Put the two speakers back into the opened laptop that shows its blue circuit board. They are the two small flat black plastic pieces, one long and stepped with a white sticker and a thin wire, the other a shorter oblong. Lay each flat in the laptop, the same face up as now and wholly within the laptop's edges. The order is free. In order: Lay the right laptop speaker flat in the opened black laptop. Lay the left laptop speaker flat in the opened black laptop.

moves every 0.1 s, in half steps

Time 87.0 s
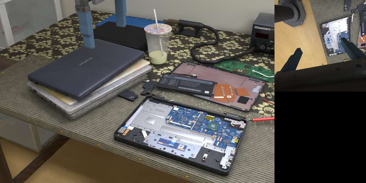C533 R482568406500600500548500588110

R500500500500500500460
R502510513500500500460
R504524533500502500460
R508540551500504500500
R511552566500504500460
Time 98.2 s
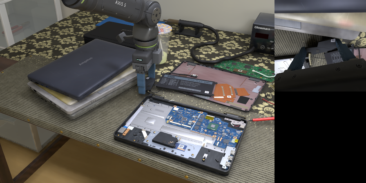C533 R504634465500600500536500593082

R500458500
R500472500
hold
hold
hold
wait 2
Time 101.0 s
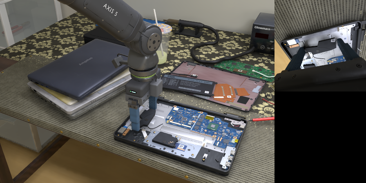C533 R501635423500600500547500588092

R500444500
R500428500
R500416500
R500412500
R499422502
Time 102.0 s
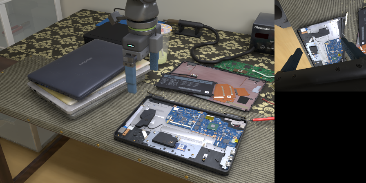C533 R501606423500600500547500588110

hold
hold
hold
hold
hold
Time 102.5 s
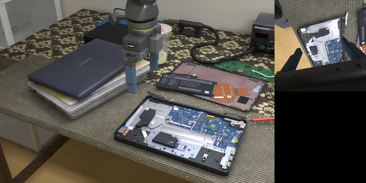C533 R501606423500600500547500588110

hold
hold
hold
hold
hold
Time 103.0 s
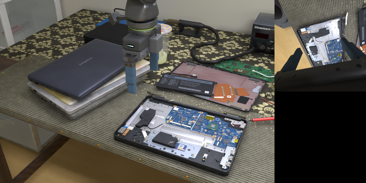C533 R501606423500600500547500588110

done
